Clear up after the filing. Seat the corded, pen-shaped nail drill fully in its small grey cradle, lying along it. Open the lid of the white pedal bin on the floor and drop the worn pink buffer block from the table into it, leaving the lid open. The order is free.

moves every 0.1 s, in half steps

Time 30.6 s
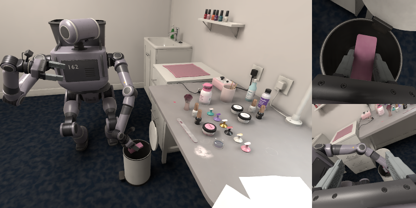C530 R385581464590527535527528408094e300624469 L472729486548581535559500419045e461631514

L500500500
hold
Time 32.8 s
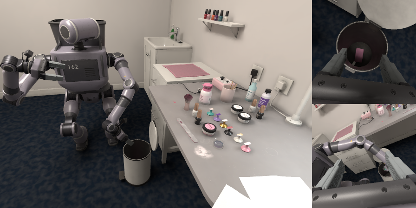C530 R385581464590527535527528408094e300624469 L461705478548581535559500419076e464616508

done
